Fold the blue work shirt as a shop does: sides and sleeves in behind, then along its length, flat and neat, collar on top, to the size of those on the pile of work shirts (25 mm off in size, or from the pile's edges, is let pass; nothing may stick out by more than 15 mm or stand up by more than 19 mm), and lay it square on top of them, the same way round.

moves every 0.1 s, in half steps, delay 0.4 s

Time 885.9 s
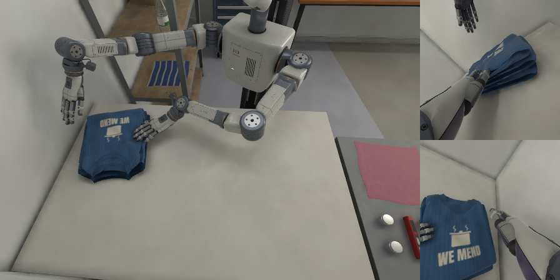C558 R372664391513598512452517414029t555604574i527643597m504654602r483645597l460623585e419646467 L428715389467593483582537543031t556396574i526356594m504345600r482354596l460379588e538672368

Li501504506
L500512500i500505506m500504504
Lt500500501r500503504
Lm500504505
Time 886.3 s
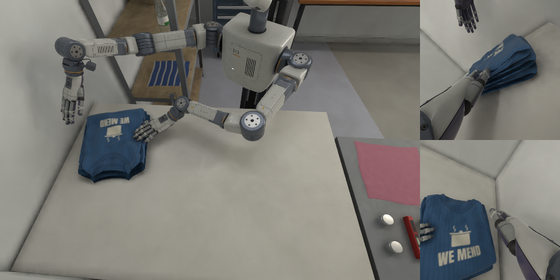C558 R372664391513598512452517414029t555604574i527643597m504654602r483645597l460623585e419646467 L428715389467593482582538543031t556396574i526356595m504345600r482354596l461379588e538672369

Li501505506
L500500500500500498500r500504504
L500494500501500496500t501500500i501506506
L500490500504500493500
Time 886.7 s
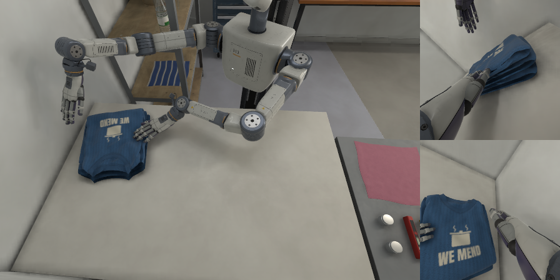C558 R372664391513598512452517414029t555604574i527643597m504654602r483645597l460623585e419646467 L428715389466592482582538543030t556396574i527356596m504346601r482354597l461379588e538672368

L502480500t499500500r500501501
L502470500t497499500i500502502
L500468500i500501500m500499499r500499499
L500472502t499499500i500497497m500498497r500498498
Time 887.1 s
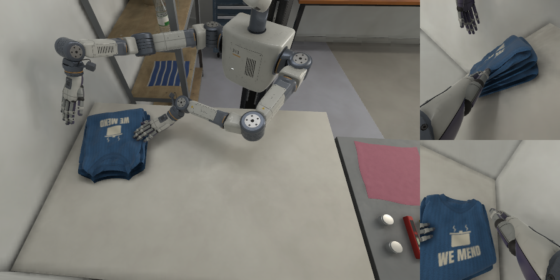C558 R371664391513598512452517414029t555604574i527643597m504654602r483645597l460623585e419646467 L428713388467593482582537543028t557397575i527359599m505349604r483357600l461379588e538671368

L498484510500506500500t501500500i500496496m500497497r500498498
L498494522500510500500
L496498540500512500500t501500500r500499499e493492505
L492498560500516500500t502500500
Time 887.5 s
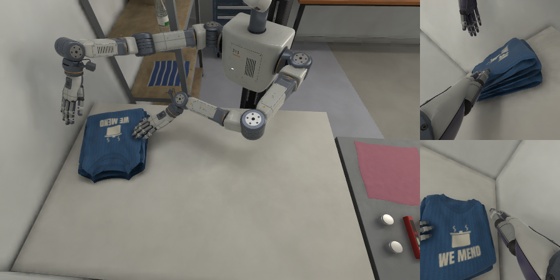C558 R371664391513598512452517414029t555604574i527643597m504654602r483645597l460623585e419646467 L428708389468593483582536544026t554396575i527361601m505349604r483357599l461379588e538668368

L491498574500516500500t499500500
L491502584500516500500t499500500
L490500580500516502500
L490500567500516502500e478494520
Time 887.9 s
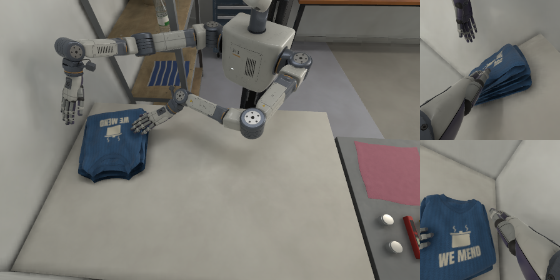C558 R371664391513598512452517414029t555604574i527643597m504654602r483645597l460623585e419646467 L427706395467593485586536537029t556396575i527357597m505346602r482355598l461379588e537667368

L492500549500514500500e483492515
L494502531500512500500
L494508517
L496516507
